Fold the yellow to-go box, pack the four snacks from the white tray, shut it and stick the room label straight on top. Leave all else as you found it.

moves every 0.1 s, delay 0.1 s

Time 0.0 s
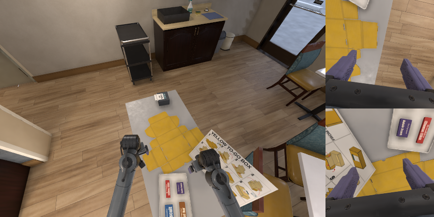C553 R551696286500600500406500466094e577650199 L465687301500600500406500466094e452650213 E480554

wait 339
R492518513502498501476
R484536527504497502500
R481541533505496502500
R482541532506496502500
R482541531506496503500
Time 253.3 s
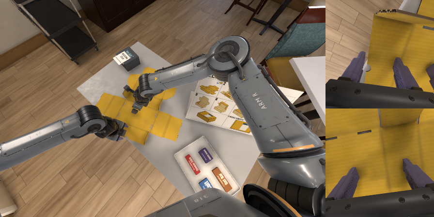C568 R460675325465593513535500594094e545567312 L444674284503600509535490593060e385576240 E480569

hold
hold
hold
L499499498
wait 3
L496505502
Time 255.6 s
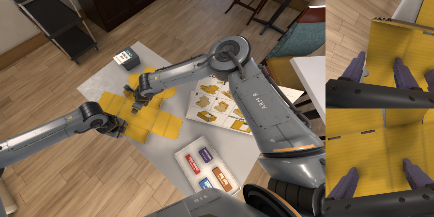C568 R460675325465593513534500594094e545567312 L443676287502600507535493593060e387577242 E480569

R502496506504502499500 L500497498
R501500504 L503499498501500499500
R500506501 L506502498502500499500
R500510500 L505503498
R501512500 L502502500
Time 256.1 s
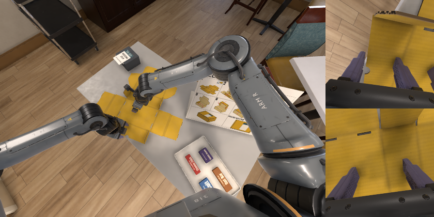C568 R460675327466593516536497593094e545566312 L444676286503600509535491593060e387577242 E480569

R501512499 L500501501
L501500503
L502500504
L502500506
L503499507
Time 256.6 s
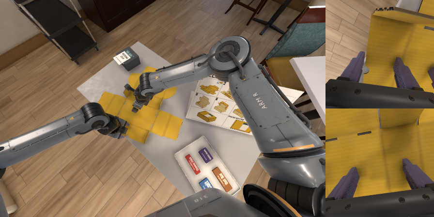C568 R460675327465593514535499593093e546567312 L445676286503600507536492593063e388577243 E480569

L503499509502500499500
L503499509503500499507
L503499508503499499500
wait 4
R501511500
hold
hold
L500498502504499499500
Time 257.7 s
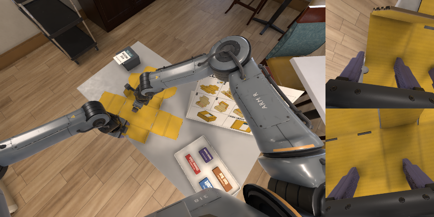C568 R460675327465593514535499594093e546567313 L445677286503600506536494593064e389577244 E480569

L495498498
L486498501505499498500
L479499505504500498500
L486501505502500499500
L497501504
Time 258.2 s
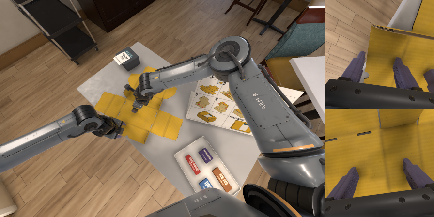C568 R460675327465593514535499594093e546567312 L438676288505599512535487593060e383577237 E480569

L502500503
L501500503
L502500504
L502500506
L503500507
